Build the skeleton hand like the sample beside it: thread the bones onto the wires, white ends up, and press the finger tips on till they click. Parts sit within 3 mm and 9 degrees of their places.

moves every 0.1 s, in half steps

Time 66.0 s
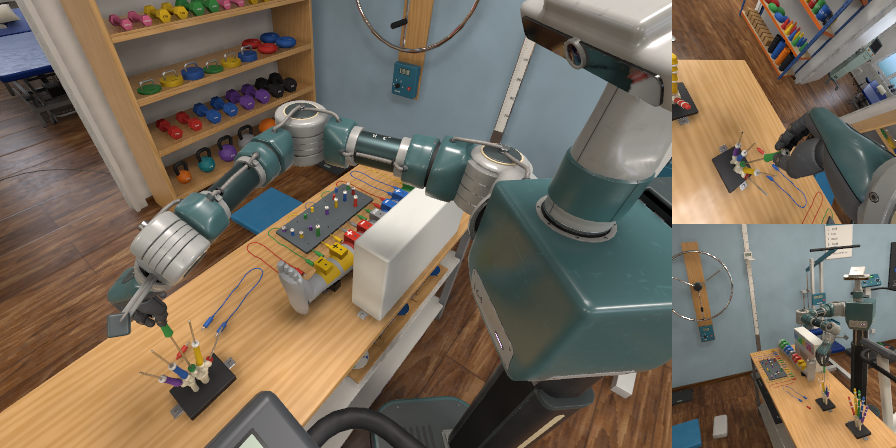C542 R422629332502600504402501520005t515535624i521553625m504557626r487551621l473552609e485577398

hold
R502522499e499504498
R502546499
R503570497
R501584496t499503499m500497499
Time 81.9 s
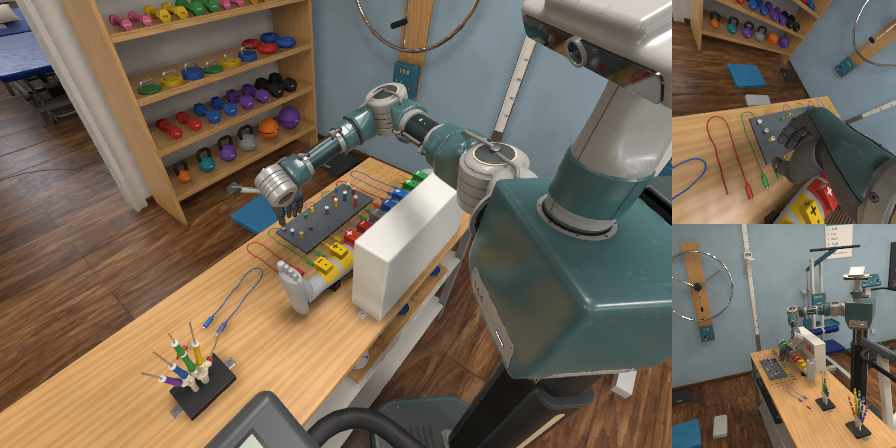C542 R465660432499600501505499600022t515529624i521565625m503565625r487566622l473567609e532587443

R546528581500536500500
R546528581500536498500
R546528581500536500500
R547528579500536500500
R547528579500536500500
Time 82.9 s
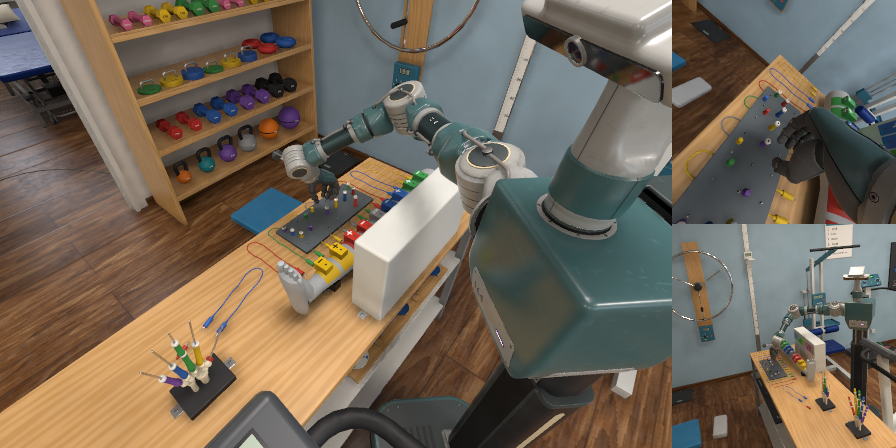C542 R489676475500600500565500576022t515529624i521565625m503565625r487566622l473567609e544587447

R530548553500524500500
R515548530502514500500
R510542511
R504524499
R503506497500500500500
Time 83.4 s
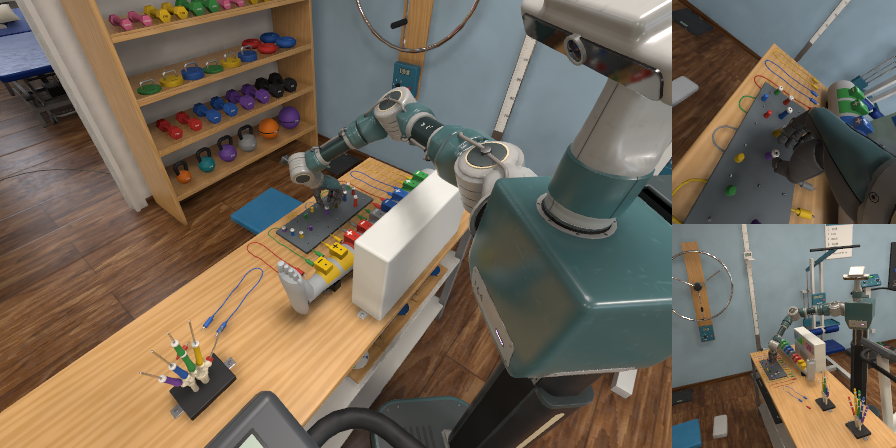C542 R492687481500600500572500570022t515529624i521565625m503565625r487566622l473567609e539591445

hold
hold
R502510499m501501500r500499500
R502522499t501504499i500498499m501500500r500496500l500496500
R503528497t500501500i500498500m500499500r500498500l500498500
R501526496t500503500i500496500m500496500r500495500l500495500
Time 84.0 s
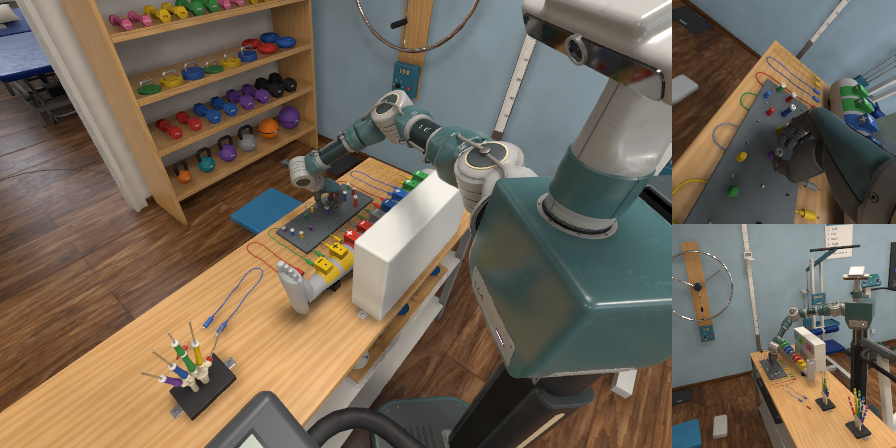C542 R492691481500600500572500570019t515531624i521564625m504566625r487563622l473565609e537592445

R502518499t500502501r500495500l500495500
R502508499i500496500m500496500r500495500
Rt500503500i500496500m500496500r500494500l500495500
Rt500505500i500496500m500496500r500495500l500495500
Rt500505500i500496500m500496500r500494500l500495500
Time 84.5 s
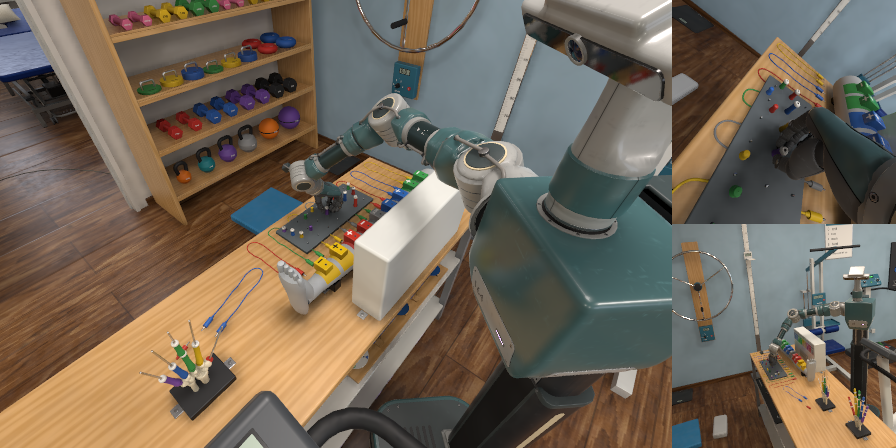C542 R492693482500600500572500570011t515533624i521559625m504560625r487556622l472559609e536594444

Rt500504500i500496500m500496500r500495500l500495500
R503494497t500501500i500499500m500501500r500499500l500498500
R503478497t500505498i500498499m500500499
R501456496t501510497i500496498m500499499l500501500
R494440484500494500500t501512496i500494498m500497499
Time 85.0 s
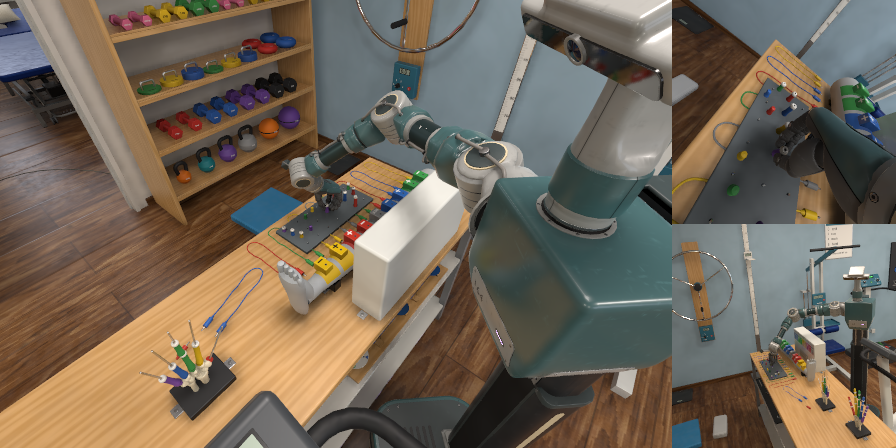C542 R492689481500600500572500570007t515537624i521557625m504559625r487553622l472554609e538592445

R487436468499486498500
R474444446499478496500i499493498m500496499
R464456429499472496500m500495498r500499500
R455462415499468496500t502509497
R454462411499466494500
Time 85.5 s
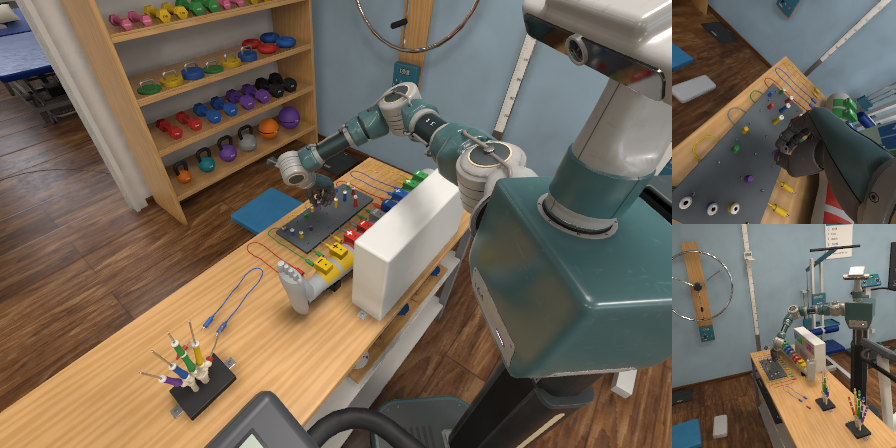C542 R484676466503600500555499583005t515538624i521557626m503558625r487552622l472555609e541588446

R454460411499464494500
R454462411497464495500e471496491
R454462411497464495500e465492490
R454462411499464494500
R454460409499464494500
